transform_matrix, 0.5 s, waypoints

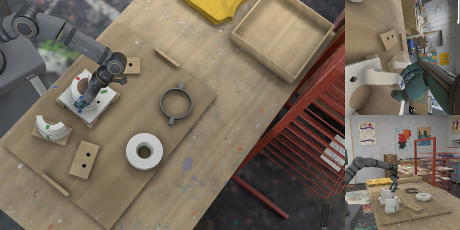R 408 209 124, -44 -26 -86, 50 -86 1, 37, tips 13 15 104, 18 64 105, 3 64 105. Base. Camera 1016 -78 1847, -20 28 -94, 58 80 12
matrix: 0.746 0.503 -0.436 0.408 0.432 -0.864 -0.259 0.209 -0.507 0.005 -0.862 0.124; gripper: 0.037; thumb: 0.013 0.015 0.104; index: 0.018 0.064 0.105; middle: 0.003 0.064 0.105
base: 0.000 0.000 0.000

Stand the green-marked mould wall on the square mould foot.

matrix: 0.680 0.514 -0.523 0.416 0.405 -0.858 -0.316 0.115 -0.611 0.003 -0.792 0.156; gripper: 0.039; thumb: 0.013 0.014 0.104; middle: 0.003 0.065 0.105
